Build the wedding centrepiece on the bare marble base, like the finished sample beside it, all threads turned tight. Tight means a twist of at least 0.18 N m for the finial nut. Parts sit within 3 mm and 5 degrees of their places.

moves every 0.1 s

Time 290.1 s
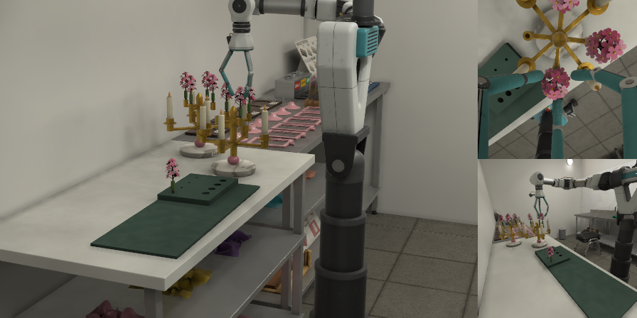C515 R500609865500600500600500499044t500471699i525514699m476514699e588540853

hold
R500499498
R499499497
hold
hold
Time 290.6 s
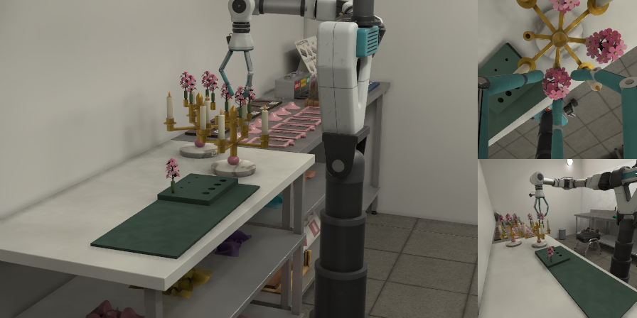C515 R499610865500600500600500499044t500471699i525514699m476514699e588540853

hold
hold
hold
hold
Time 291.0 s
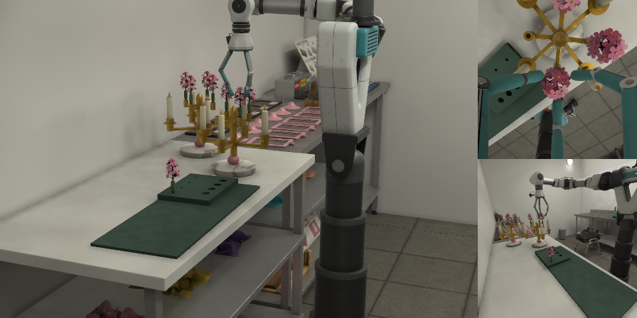C515 R499610865500600500600500499044t500471699i525514699m476514699e588540853

hold
Rt500496500i504502500m496502500
Rt500494500i505503500m495503500
hold
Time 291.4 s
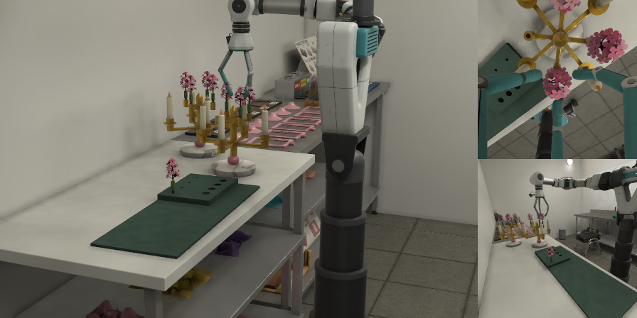C515 R499610865500600500600500499052t500467699i528516699m472516699e588540853

hold
hold
hold
hold
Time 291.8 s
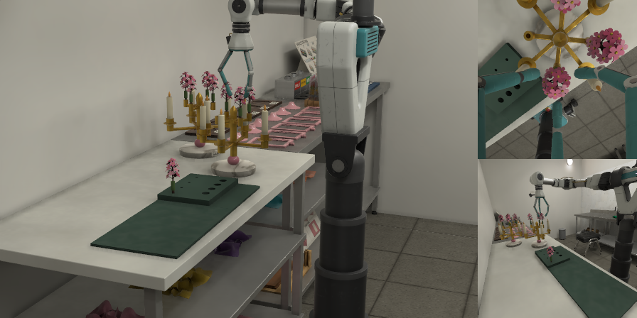C515 R499610865500600500600500499055t500465699i530517699m471517699e588540853

hold
hold
hold
R501486498t500498500i502502500m497502500
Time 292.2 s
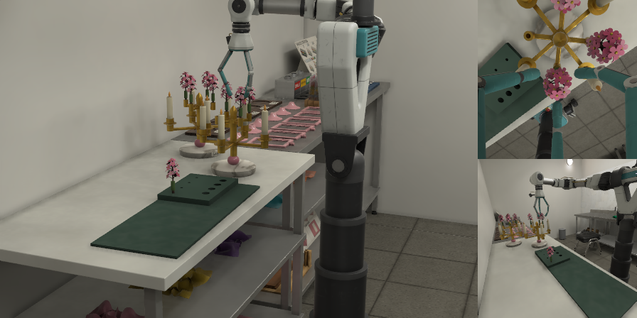C515 R499610865500600500600500499055t500465699i530517699m471517699e588540853

R501473497t500495500i505503500m495503500
R499459495501499500500i504502500e495488499
R496453492e493483498
R488459483500498499500e486483498
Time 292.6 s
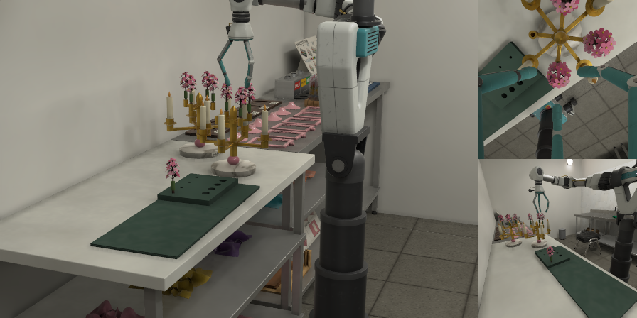C515 R499599864500600500600500500065t500461699i534519699m466520699e587537853

R480472473500498499500
R472492462500497499500
R467509454500497500500
R464522451500497500500
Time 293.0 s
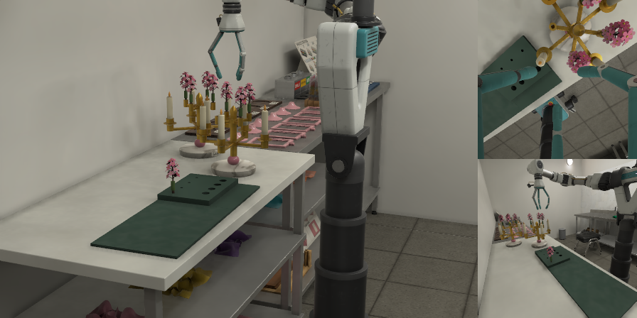C515 R492593856500600500600500502066t500461699i534519699m466520699e579533852

R464529450
R464533451500498500500e465502497
R464535451500498501500e462501495
R465536452500498501500
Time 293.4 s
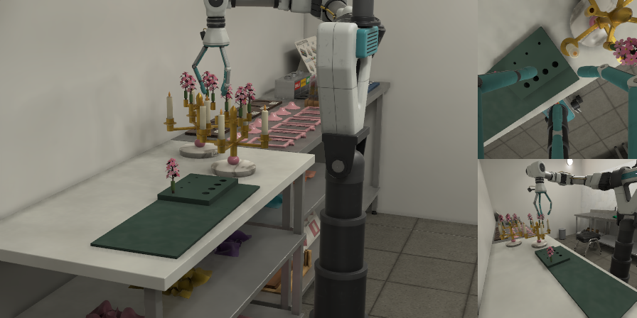C515 R478605838501600500600499505066t500461699i534519699m466520699e566533851

R465536452500498501500
R465536452500498500500
R465536452500498501500
R465536452500498501500
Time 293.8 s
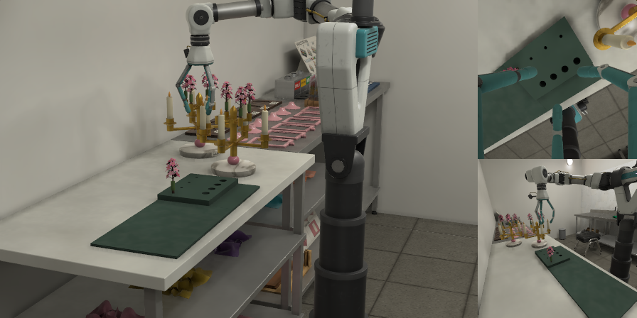C515 R467617822501600501600499508066t500461699i534519699m466520699e550534847

R465536452500497501500
R466537453e454513481
R466537454500497500500e454513478
R469536458
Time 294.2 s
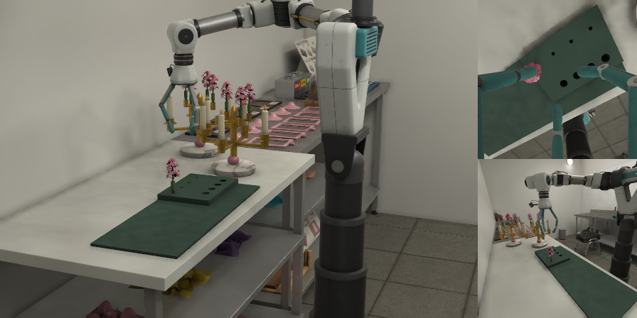C515 R456628809501600501599499510066t500461699i534519699m466520699e534538841

R474534463500498501500
R482530473
R489524483
R495515492
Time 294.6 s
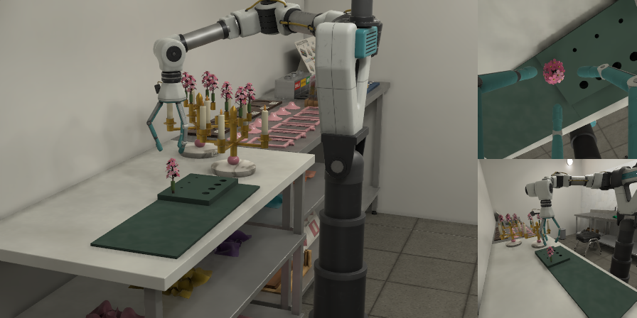C515 R447641797501600501599499512066t500461699i534519699m466520699e524543835

R499507496
hold
hold
hold
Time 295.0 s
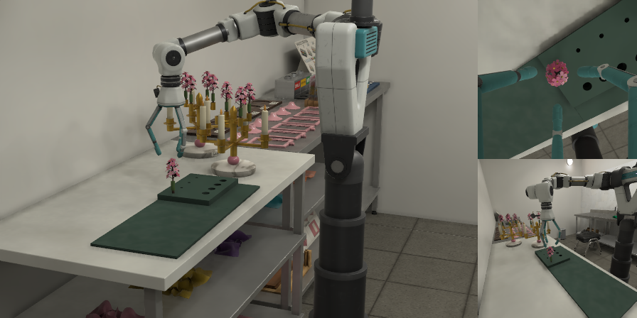C515 R447643796500600501599500512066t500461699i534519699m466520699e523544834

R501512499
R500527499499500500500
R500544498
R500553498
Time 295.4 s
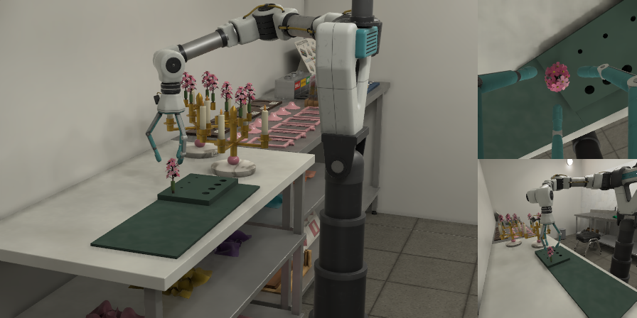C515 R447650796500600500599500512066t500461699i534519699m466520699e522549834

R501553498
R501547499
R501534498
R501521499
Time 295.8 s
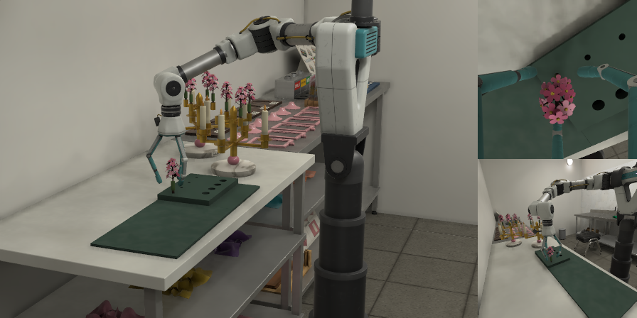C515 R447666796501600500599499512066t500461699i534519699m466520699e520558832

R501510499
hold
hold
hold
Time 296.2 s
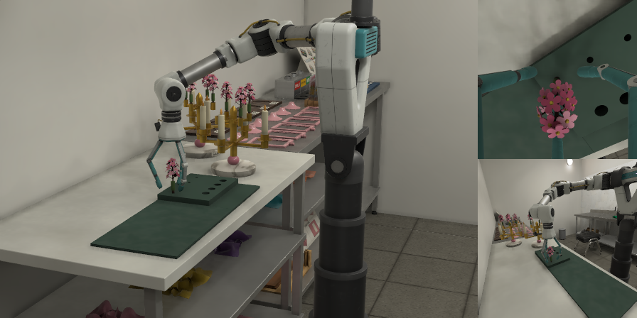C515 R447669796500600500599500512066t500461699i534519699m466520699e520559831

hold
Rt500505500i495497500m504497500
Rt500511500i491495500m509495500
Rt500512500i490494500m510494500
Rt500511500i490494500m510494500
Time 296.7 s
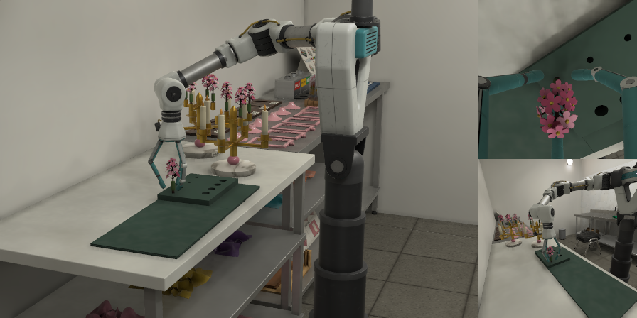C515 R447669796500600500599500512042t500473699i524514699m476514699e520559831

Rt500511500i490494500m510494500
Rt500511500i490494500m510494500
Rt500511500i490494500m510494500
Rt500502499i497499499m502499499
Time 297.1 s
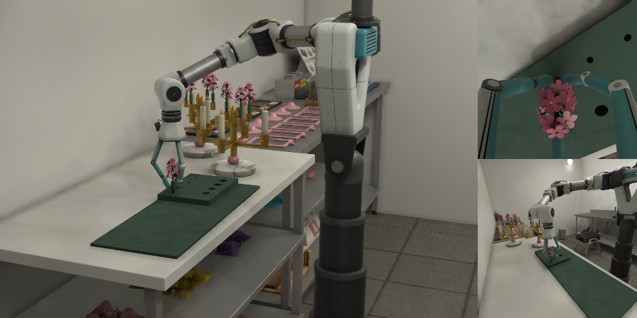C515 R447669796500600500599500512016t500486699i513507699m487507699e520559831

Rt500504499i494497498m505497498
Rt500503500i497499500m503498500
Rt500502500i497498500m503499500
Rt500501499i497498499m503499499
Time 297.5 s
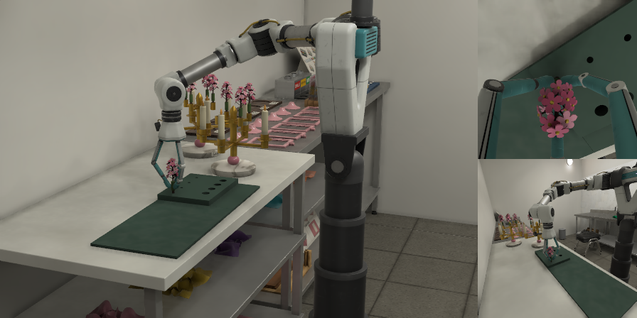C515 R447669796500600500599500512011t500488699i510506699m489506699e520559831

R501493498t500503499i495497498m505497498
R501481498m504497499e501488502
R502465501500496500500
R504451507500491500500
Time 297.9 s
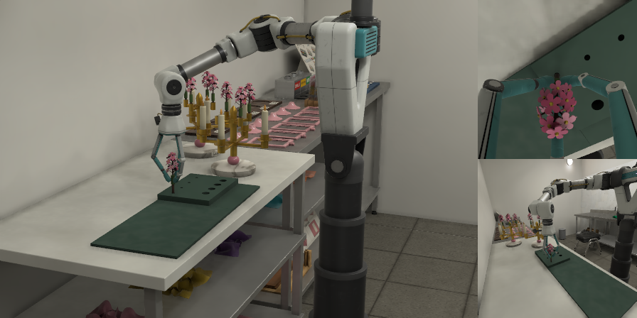C515 R447663797500600500599500514010t500488699i509505699m490506699e521556832

R508444516500486500500
R513442526500483500500
R517445537500481500500
R521450545500480500500
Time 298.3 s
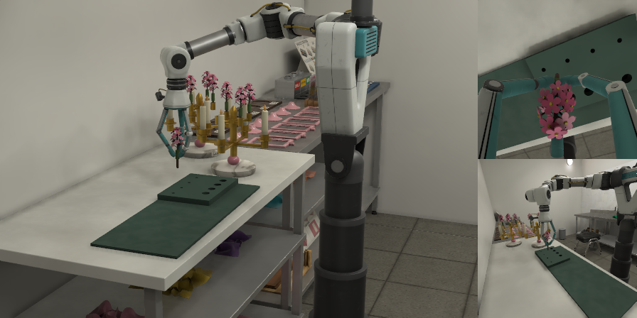C515 R451644806500600500594500533010t500488699i509505699m490505699e529547838

R524456550500480499500
R525461553501480499500
R525465555501481499500e540488517
R526467556501482500500e539489515
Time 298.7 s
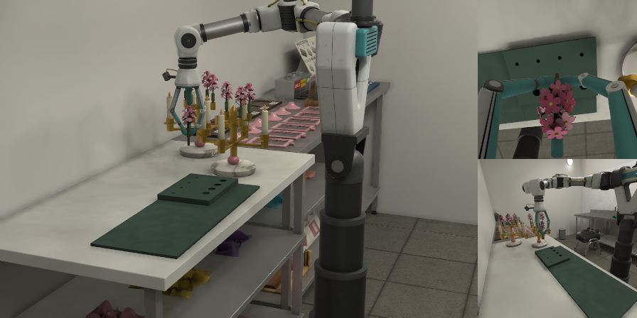C515 R459632825500600500584500554009t500488699i509505699m490505699e542542845

R526467557500482500500
R526467557500482500500
R526467557500482500500
R527468557500482499500
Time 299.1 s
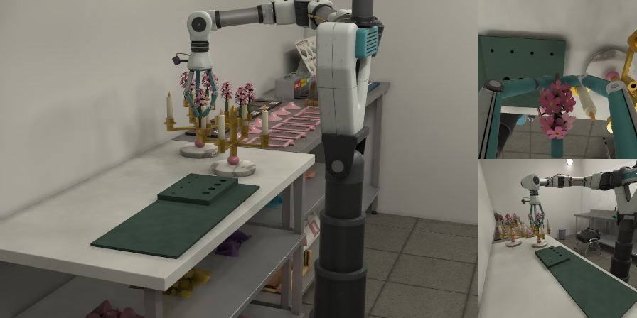C515 R466622842500600500573501568009t500488699i509505699m490505699e555539849

R527470556501481499500
R526472555501479500500
R524478552501479500500e520495503
R522484548501482500500e516497502
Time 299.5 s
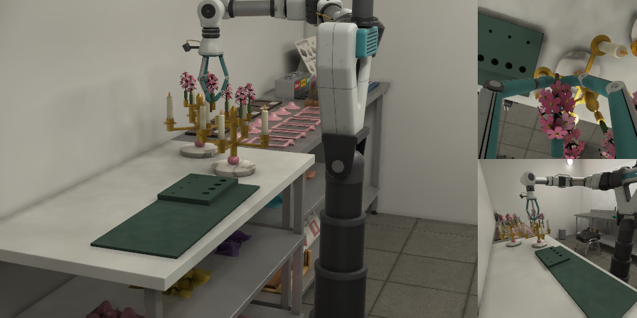C515 R475613863500600500554500584009t500488699i509505699m490505699e564538851

R518495537501486499500
R512506524500490499500
R507511513500493499500
Ri496498499m505498498
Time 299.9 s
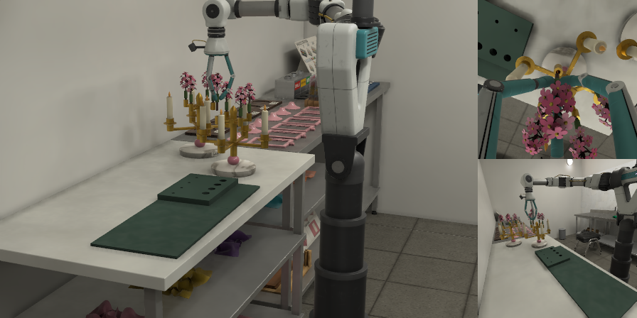C515 R479615872501600499543500590009t500488699i509505699m490505699e566538852

hold
hold
R501499498501500501500
hold
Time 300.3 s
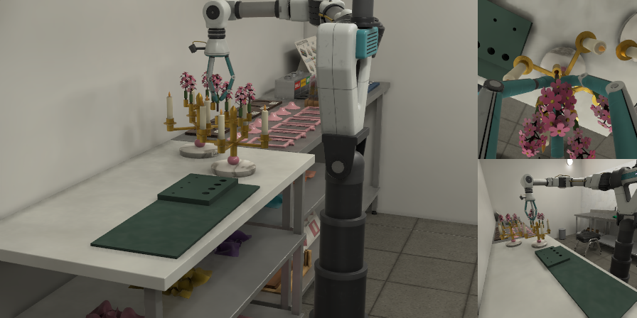C515 R479615873501600500543500590009t500488699i509505699m490506699e566539852

hold
hold
R500503498
R500507498500500501500
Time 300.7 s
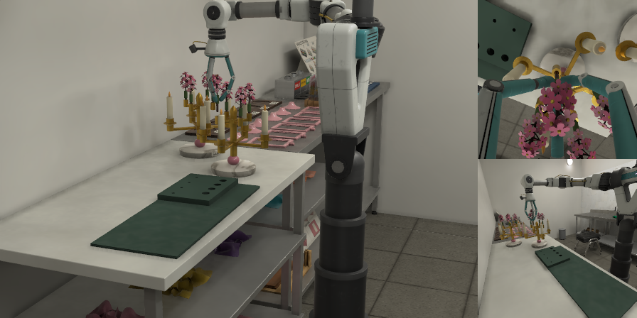C515 R479616873500600500543500590009t500488699i509505699m490506699e567539852

R501511498
R501512498
R501514498
R500516498
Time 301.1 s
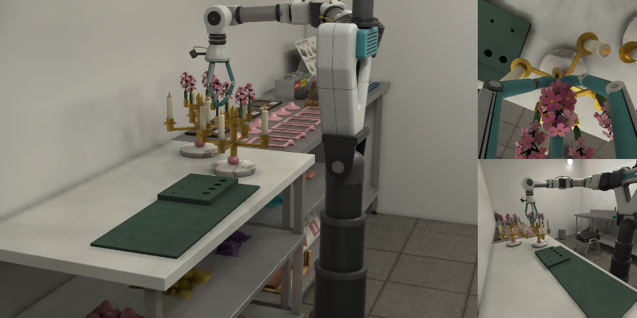C515 R479621872499600500543500590009t500488699i509505699m490506699e567541852

R500515498
R501513498
hold
R501503499
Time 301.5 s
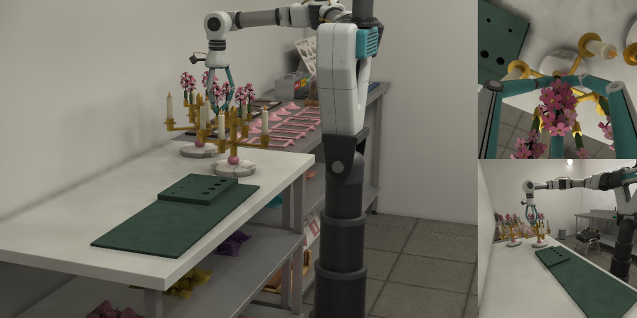C515 R479625872499600500543500590009t500488699i509505699m490506699e567542852

hold
hold
R501499498
hold
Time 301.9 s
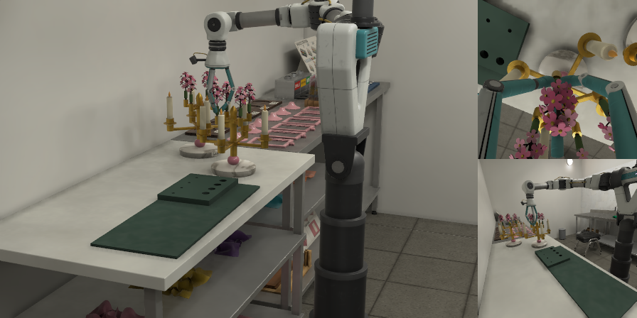C515 R479625873499600500543500590009t500488699i509505699m490506699e567543852

Rt500501500i498499499m502498499
Rt500501500i500500501m500500501
Rt500499500i501501500m499501500
Rt500498500i501501500m499501500
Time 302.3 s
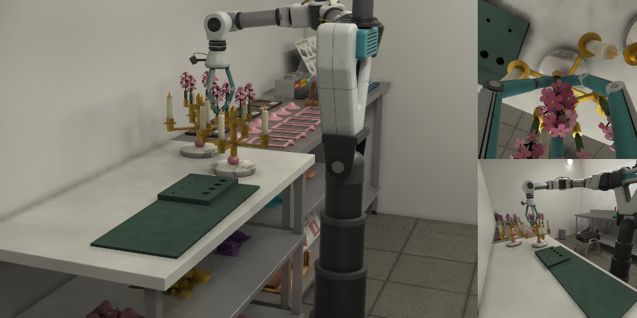C515 R479625872499600500543500590011t500488699i510506700m489506699e567543852

Rt500497500i502501500m498501500
Rt500497500i503501500m497501500
Rt500492500i509505500m492504500
Rt500487500i513507500m488507500
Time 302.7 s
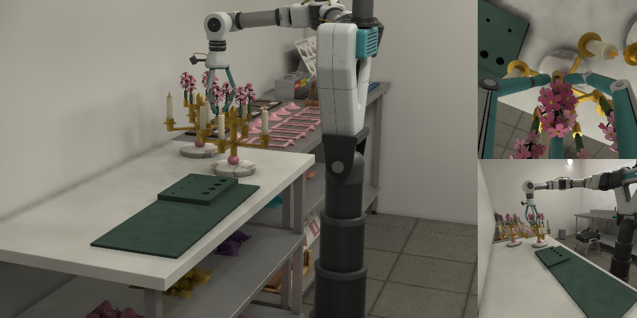C515 R479625872499600500543500590021t500482699i514508699m485508699e567543852

Rt500483500i515509500m485509500
hold
hold
hold
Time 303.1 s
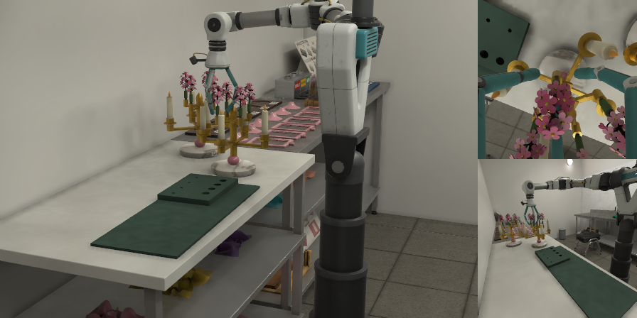C515 R479625872499600500543500590055t500466699i529517699m471517699e567543852

R501493498
R501484498
R500473498
R500464498
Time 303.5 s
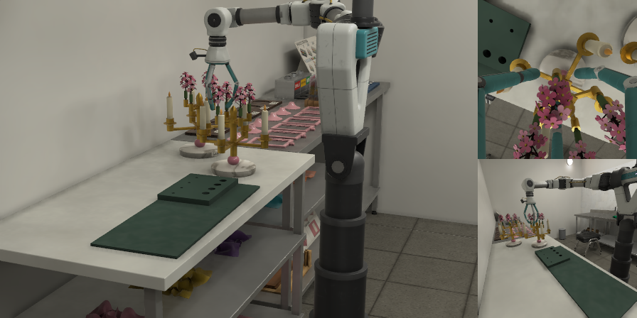C515 R479620872499600500543500590056t500465699i529517699m470517699e567541852

R501462498500500499500
R501466498
R500475498
hold
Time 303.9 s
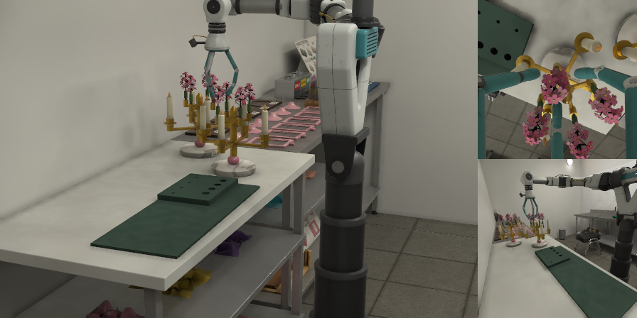C515 R479611872500600500543500590056t500465699i529517699m470517699e567538852

R501493498
hold
hold
hold
R503499497t500502500i498499500m502499500
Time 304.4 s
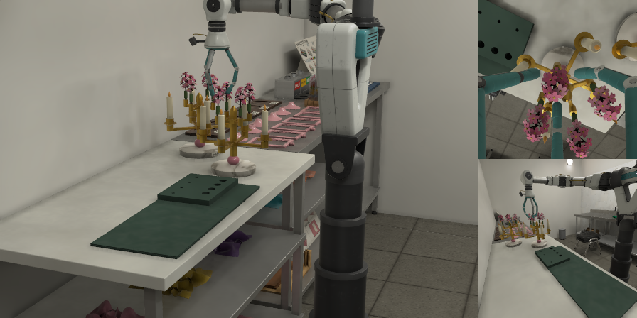C515 R479609872500600500543500590056t500465699i529517699m470517699e567538852

R505500495t500504500i496498500m504498500
Rt500504500i496498500
Rt500499500i499500500m500500501
R500498499t500501500i498499500m501499500
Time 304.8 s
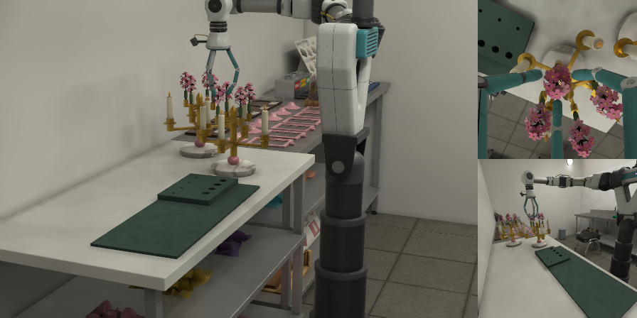C515 R480610872500600500543500590049t500468699i526515699m473516700e568538852

R498498500t500502500i499499500
R498498501t500501500i498499500
R498499501t500501500i498499500m502499500
R499499501i499499500m501500500
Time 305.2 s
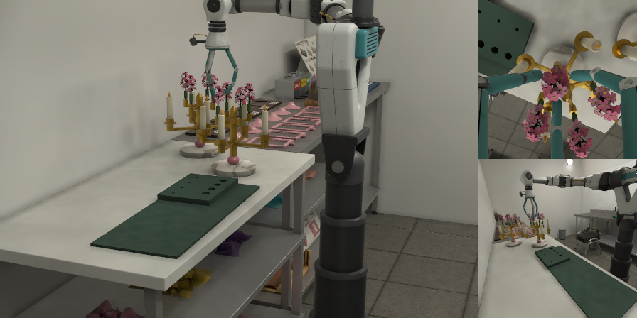C515 R480609872500600500543500590045t500470699i524514699m475514699e567538852

R498499500t500501500i499499500m501500500
R498498500t500501500i501500500
R498498500i499500500m501499500
hold
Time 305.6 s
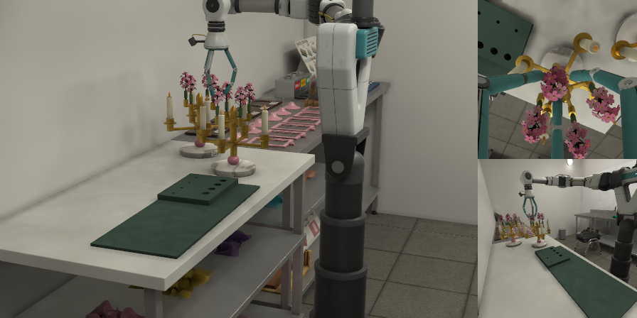C515 R479610873500600500543500590043t500471699i523514699m475514699e566538852

Rm501499500
R501498498m501499500
R502498497t500501500
Ri499499500
R502498497
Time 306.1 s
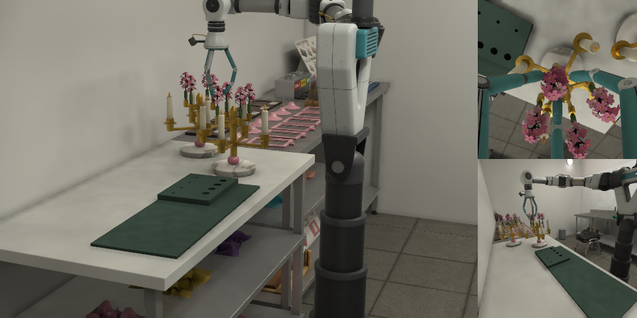C515 R479609873500600500543500590042t500471699i522513699m476514699e566538852

Ri499499500m501499500
hold
R501499498
hold
hold
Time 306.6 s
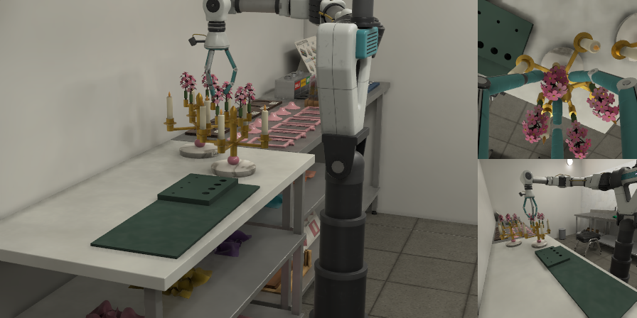C515 R479609873500600500543500590041t500471699i521512699m476514699e566538852

hold
hold
R501499498
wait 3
Rm499500500
Rt500499500i501501500m499501500
R501498498t500498500i502501500m498501500
Rt500497500i503502500m498501500
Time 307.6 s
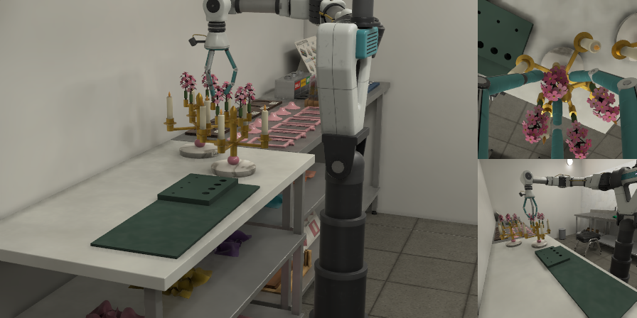C515 R479610873500600500543500590042t500471699i522513699m476514699e567538852

Rt500495500i507504500m495503500
hold
hold
hold
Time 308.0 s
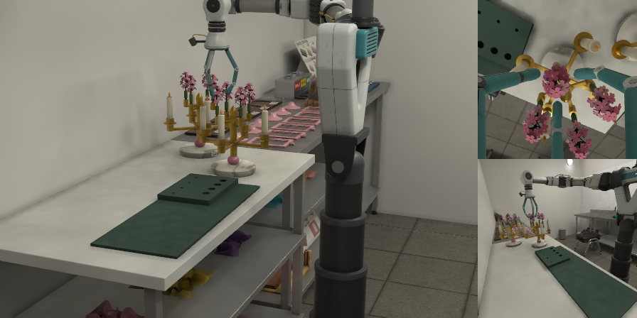C515 R479610873500600500543500590055t500466699i529517699m471517699e567538852

Ri501500500
hold
hold
hold
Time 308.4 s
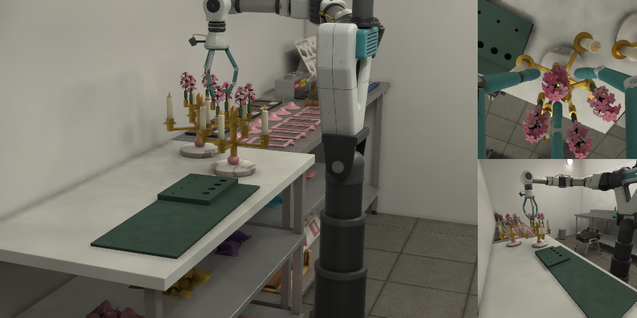C515 R479610873500600500543500590056t500466699i530517699m470517699e567538852

hold
hold
hold
hold
R502498496t500503500i497499500m503498500
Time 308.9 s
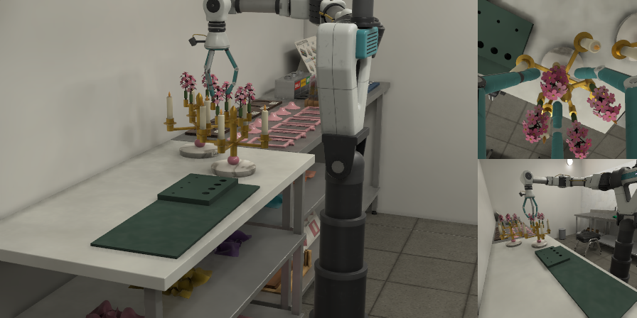C515 R479610873500600500543500590056t500466699i530517699m470517699e567538852

R503498495t500505500i496498500m504497500
R503498495i496498500m504497500
Rt500501500m502499500
R500498499t500501500i498499500m502499500
